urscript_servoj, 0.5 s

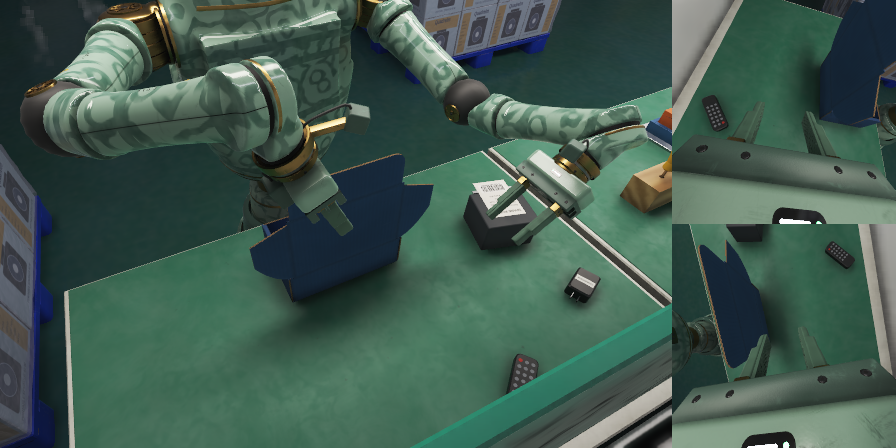R joints 102 26 -77 75 -107 106 -72, 556 -74 1133, -1 42 -91, 100 0 -1, 40. L joints 64 17 -2 55 122 -143 -22, 605 218 1021, 0 -77 -64, -100 0 -1, 54. Torso joints 331. Base. Camera 916 -237 1536, -62 28 -73, 43 90 -1
servoj([1.7844, 0.4517, -1.3409, 1.3065, -1.8649, 1.8451, -1.2529]) # right
rq_move(162) # right
servoj([1.1154, 0.2937, -0.0347, 0.9593, 2.1303, -2.4890, -0.3834]) # left
rq_move(131) # left
set_torso([0.331])
set_base([0.000, 0.000, 0.0000])

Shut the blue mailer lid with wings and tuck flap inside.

servoj([1.7834, 0.4461, -1.3437, 1.2923, -1.8647, 1.8453, -1.2631]) # right
servoj([1.1244, 0.2883, -0.0302, 0.9366, 2.1146, -2.4856, -0.3986]) # left
set_base([-0.069, -0.003, 0.0050])
